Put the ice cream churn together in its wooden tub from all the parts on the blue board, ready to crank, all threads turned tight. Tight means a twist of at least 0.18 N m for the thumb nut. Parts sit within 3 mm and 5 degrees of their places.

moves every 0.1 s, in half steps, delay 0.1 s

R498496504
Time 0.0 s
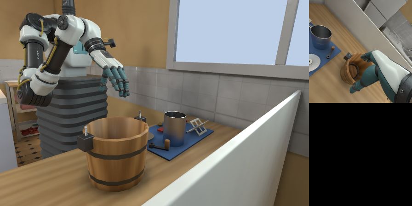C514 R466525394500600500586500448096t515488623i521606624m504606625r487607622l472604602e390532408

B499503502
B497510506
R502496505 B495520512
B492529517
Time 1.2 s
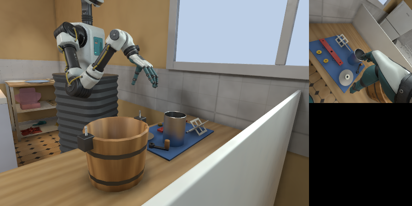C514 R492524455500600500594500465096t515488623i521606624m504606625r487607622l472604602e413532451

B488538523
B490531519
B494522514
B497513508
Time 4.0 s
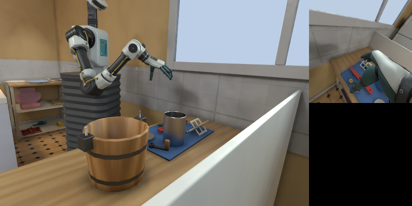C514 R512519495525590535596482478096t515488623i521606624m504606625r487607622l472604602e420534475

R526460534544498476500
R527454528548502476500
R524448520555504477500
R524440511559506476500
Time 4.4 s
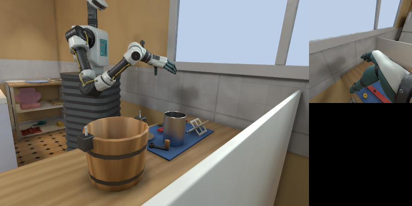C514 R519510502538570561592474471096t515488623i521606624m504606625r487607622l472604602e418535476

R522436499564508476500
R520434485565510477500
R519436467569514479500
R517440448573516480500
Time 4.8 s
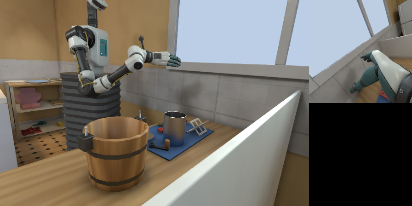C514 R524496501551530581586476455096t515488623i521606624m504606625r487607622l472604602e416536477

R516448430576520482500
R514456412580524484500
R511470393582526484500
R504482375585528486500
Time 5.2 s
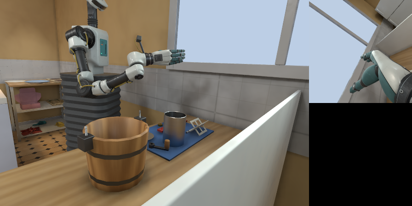C514 R527484485563480575576496435096t515488623i521606624m504606625r487607622l472604602e413538478

R496488360593530485500
R482486356599526481500
R472484358602518478500
R465490363603512477500
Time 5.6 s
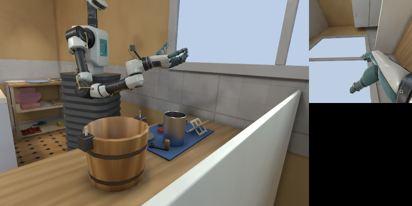C514 R525480450567431527565537434096t515488623i521606624m504606625r487607622l472604602e411539479

R463500369602510474500
R461512377603508472500
R465520389601504471500
R468530402599502470500
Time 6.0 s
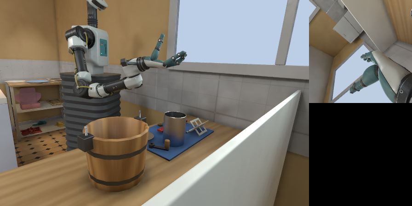C514 R517482425554419476571559462096t515488623i521606624m504606625r487607622l472604602e410538477

R473542415598502472500
R479552429596504473500
R484562442592504476500
R489570457591504478500
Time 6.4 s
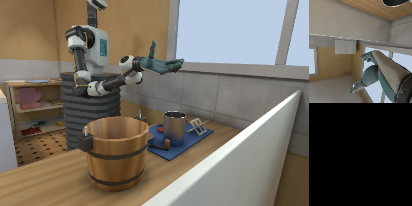C514 R512493405539444427583556501096t515488623i521606624m504606625r487607622l472604602e410537474

R492576470590502481500
R498576486584504483500
R503574497583506487500
R513570506582508493500
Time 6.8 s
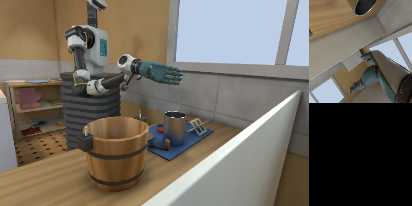C514 R510512399532493406590534528096t515488623i521606624m504606625r487607622l472604602e410535471

R523560513577508500500
R532550521571508504500
R537538530567506508500
R535528540559504509500
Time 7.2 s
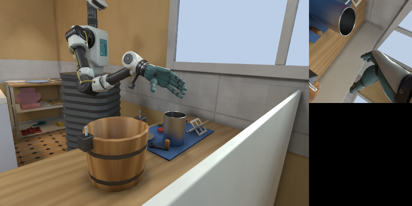C514 R516527402526547416592515537096t515488623i521606624m504606625r487607622l472604602e421530470

R531516547555502510500
R529510553550498510500
R525500555546496510500
R522496554542496510500
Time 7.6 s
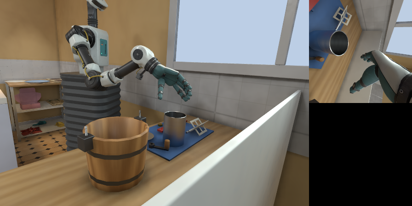C514 R522531411523572435591508541096t515488623i521606624m504606625r487607622l472604602e429525470

R518492552537496510500
R515490549532496508500
R514486546527494508500
R510486542524494506500
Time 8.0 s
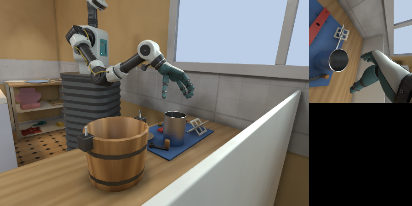C514 R526531422519588456590503544096t515488623i521606624m504606625r487607622l472604602e436520470

R507486534519496506500
R503488528515496505500
R502488521512496503500
R500490513
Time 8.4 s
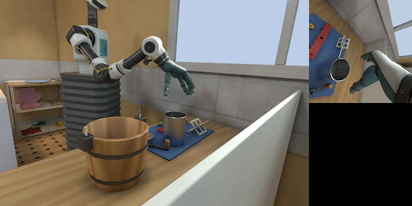C514 R528530429517593468588500548096t515488623i521606624m504606625r487607622l472604602e440516470

hold
hold
R498496504500500500500
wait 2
R498494505
R497492507
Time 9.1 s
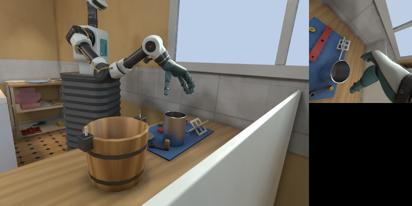C514 R528529430517594470588500548096t515488623i521606624m504606625r487607622l472604602e440515470

R498494505
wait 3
Rt500498500i500503499m500501500
Rt500492496i500510495m500506497r500503499l500501499
Rt500484491i500516490m500510493r500508495l499506496
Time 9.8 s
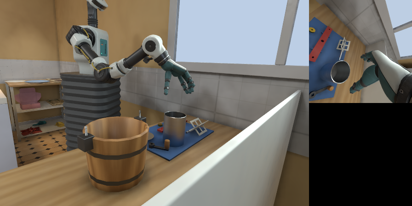C514 R528529430517594470588500548096t515486622i521607624m504607625r487607622l472604602e440515470

Rt503480487i500518487m500518487r500518488l498513490
Rt500484488i500515487m500518487r500519486l498516486
Rt501491492l498515486
Rt498497496m500506495r500508493l499509490
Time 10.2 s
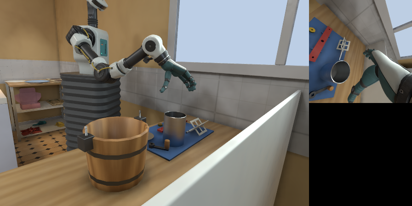C514 R528529430517594470588500548096t517467610i521625611m504624613r487623611l471615594e440515470

Rt497499498i500502498
Rt499502501i500497502m500497502r500498502l501499501
R498504504t500509508i500488510m500488510r500488510l502490510
R497514503t501511510m500488510r500488510l501493507
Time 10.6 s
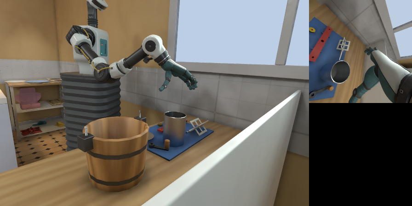C514 R528529430517594470588500548096t514464607i521629608m504629609r487630605l470622588e440515470

R497530503t501510508i500488509m500489509r500488508l501495505
R497544503t500508504m500494503r500494504l500498502
R498556504t500505502i500498501m500499500
R498566504t500501500i500495502m500497501
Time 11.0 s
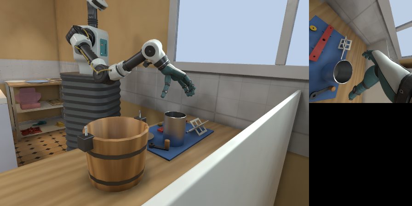C514 R528535430517594470588500548096t515477617i521615619m504616620r487616616l472613596e438518471

R498568504498500499500t500496498i500499500m500499501
R498568504t500501500
R498558504t500507502i500497501m500498500
R497550503t500499500i500501500m500501500
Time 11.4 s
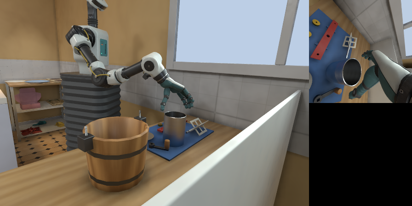C514 R528551430517594470588500548096t515478617i521613620m504614621r487615617l472612597e435523474

R497536501t500500501i500502499m500501500
R497524501t500504502i500499501m500499501
R498512504t500501500i500501500m500499500
Rm500500499
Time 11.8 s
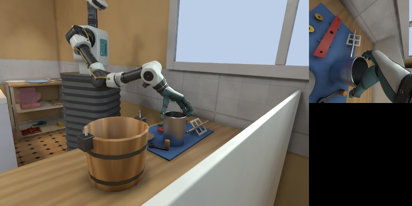C514 R527558430517594470588500548096t515481619i521613620m504614621r487615617l472612597e434524474

Rm500501500
R499496502m500501500
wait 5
R497494501
hold
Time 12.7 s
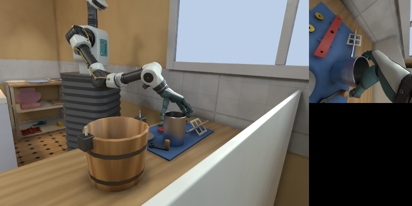C514 R528559430517594470588500548096t515480618i521614620m504614621r487615617l472612597e434524475

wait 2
Rt502498500i500495502m500491503r500492504l499495504
Rt501507504i501488504m500488502r499488504l498493505
Rt500516506i501488504m500488502r499488504l498493505
Rt497509503i500488503m500488501r500488503l499494504
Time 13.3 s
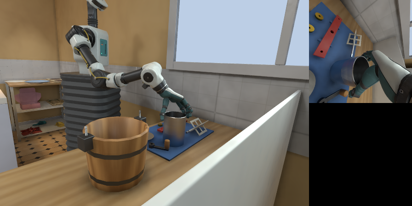C514 R527558430517594469588500548096t516480619i521608622m504607623r487608620l471608600e434524474

Rt496505501i499488502m500490501r500488502l500495503
Rt494501500i499488502m500491501r501488501l501494503
Rt494506501i499488502m500490501r500491500l502494503
Rt495510502i499488501m500490501r500493500l502495502
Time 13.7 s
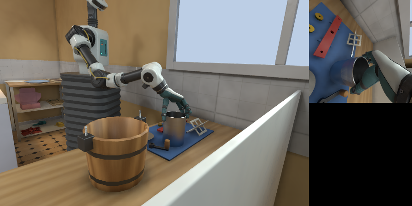C514 R527558430517594470588500548096t512486621i521597625m504596624r487592623l470599605e434524474

R499498502t496513503i499488501m500490500r500491500l501496502
Rr501489500l501496502
hold
hold
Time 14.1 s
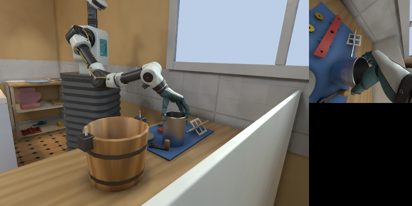C514 R527558430517594469588500548096t510485621i521596625m503596625r486590623l472594608e435524474

hold
R499486502
R497472501
R496446498501500498500
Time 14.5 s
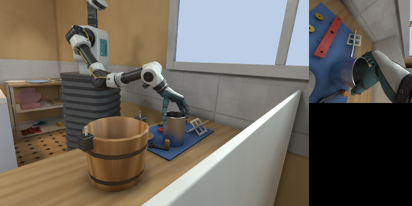C514 R527557430517594470588500548096t511485621i521596625m503595625r487590623l472593608e435523474

R489422495503502497500
R476398485503504497500
R463386470503506497500
R454382457503508499500
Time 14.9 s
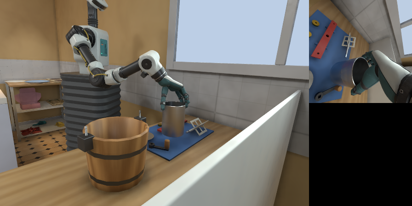C514 R524542427518594471588498547096t511485621i521596625m503595625r487590623l472593608e434522471

R448386450501508503500
R442390445499508502500
R439394441499510502500
R432402436499510502500
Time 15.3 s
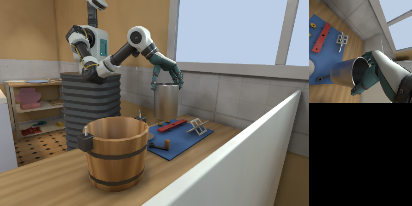C514 R514521417516594471591498541096t511485621i521596625m503595625r487590623l472593608e429514459

R429408430499510502500
R422426421498510504500
R420444415498510504500
R416468409499510502500
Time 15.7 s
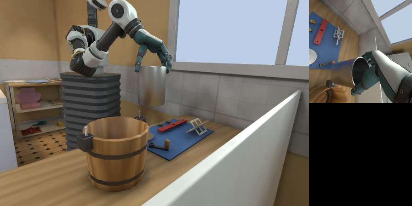C514 R499505401512594469594500535096t511485621i521596625m503595625r487590623l472593608e421504447

R415490406497512501500
R420520406497512501500
R428544412496512500500
R444572430496512498500
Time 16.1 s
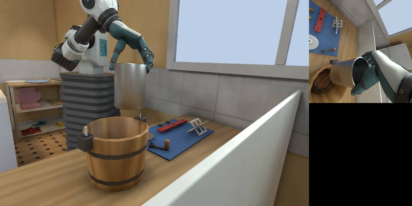C514 R482506382509594468596501527096t511485621i521596625m503595625r487590623l472593608e407497438

R459594450498510499500
R478612477
R490620493498502499500
R497614503
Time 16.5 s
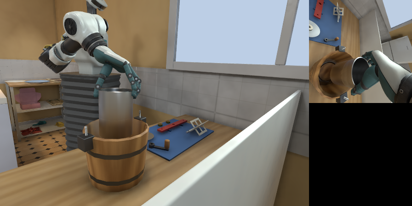C514 R475527372507594466598500522096t511485621i521595625m503595625r487590623l472593608e396499437

R498600505
R498576505
R498550504
R498522504
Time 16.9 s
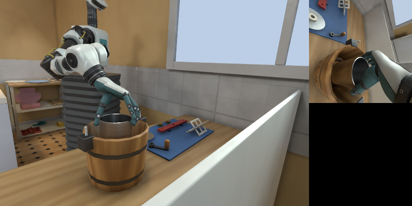C514 R475546372507594466598500522096t511485621i521596625m503595625r487590623l472593608e395506440

hold
R498494505
hold
hold
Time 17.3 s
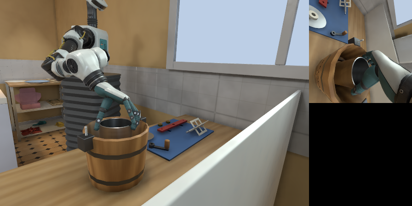C514 R475549372507594466598500522096t511485621i521596625m503595625r487590623l472593608e395508441

hold
R500496504
R501500507502500501500
R502508510
R501512512503500499500
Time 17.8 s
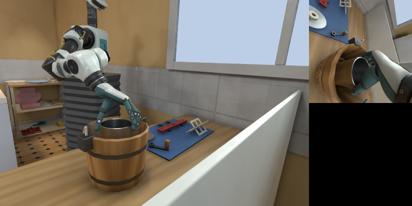C514 R475550373507594467598500522096t511485621i521596625m503595625r487590623l472593608e396508441

R500516509
R498514505
R498510504
R498508504
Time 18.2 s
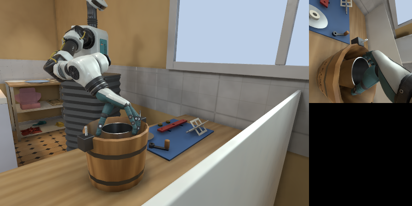C514 R475554374508594468598500522096t511485621i521595625m503595625r487590623l472593608e397510442

R498506504
R498502504
R498498504
hold
